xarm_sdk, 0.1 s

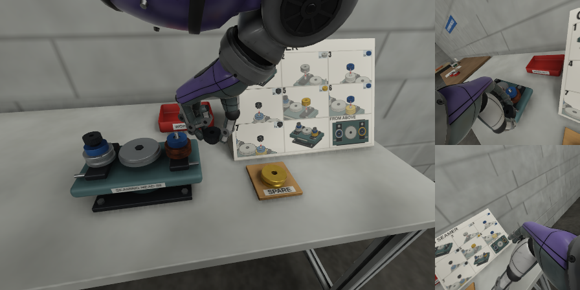R 495 -300 228, 33 76 -56, 91 -42 -4, 96, tips 15 -12 123, 21 106 124, 4 106 125, -13 107 122. L 474 114 162, 13 -2 -99, -15 -99 0, 24, tips 15 -26 124, 24 -65 125, 7 -66 125, -10 -43 56. Base. Camera 204 25 342, 78 23 -59, 28 -96 0
right.set_servo_cartesian([495.3, -299.5, 227.8, -175.6, -56.1, 61.7])
right.set_gripper_position(850)
right.move_thumb(14.9, -12.0, 123.1)
right.move_index(21.1, 105.6, 124.2)
right.move_middle(3.9, 106.3, 125.3)
right.move_ring(-12.5, 106.7, 121.6)
left.set_servo_cartesian([473.7, 113.8, 162.3, -179.8, -7.4, -8.8])
left.set_gripper_position(215)
left.move_thumb(14.6, -26.5, 124.5)
left.move_index(23.8, -65.2, 125.5)
left.move_middle(6.7, -66.4, 125.4)
left.move_ring(-9.9, -43.4, 55.7)
base.move(0.0, 0.0, 0.0)

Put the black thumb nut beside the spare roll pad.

right.set_servo_cartesian([495.4, -299.5, 227.7, -175.6, -56.1, 61.7])
left.set_servo_cartesian([468.1, 97.5, 148.3, -178.7, -7.4, -19.0])
left.set_gripper_position(84)
left.move_thumb(17.6, -41.5, 119.5)
left.move_index(22.3, -57.1, 122.5)
left.move_middle(6.6, -59.1, 123.0)
left.move_ring(-9.9, -43.5, 55.8)
